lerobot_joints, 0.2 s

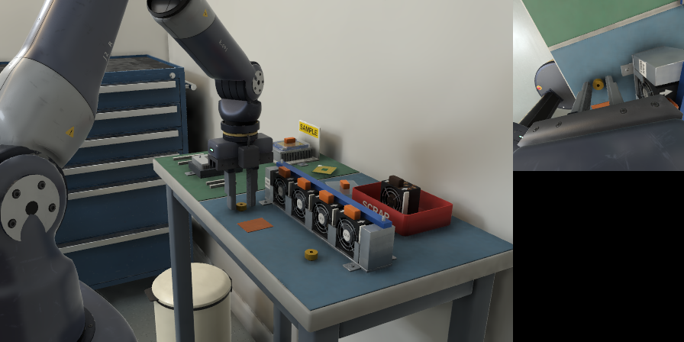R joints -15 44 84 0 52 -56, 520 126 19, -1 -1 -100, 95 -32 0, 29. Torso joints 478. Base. Camera -90 -528 382, 67 67 -32, 71 -71 0
{"j1.pos": -15.4, "j2.pos": 44.1, "j3.pos": 84.0, "j4.pos": -0.4, "j5.pos": 52.2, "j6.pos": -55.8, "grip.pos": 26, "t1.pos": 478.3, "forward.pos": 0.0, "left.pos": 0.0, "turn_left.pos": 0.0}

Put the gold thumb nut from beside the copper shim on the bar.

{"j1.pos": -15.5, "j2.pos": 44.8, "j3.pos": 84.0, "j4.pos": -0.4, "j5.pos": 51.5, "j6.pos": -55.7, "grip.pos": 26, "t1.pos": 478.3, "forward.pos": 0.0, "left.pos": 0.0, "turn_left.pos": 0.0}
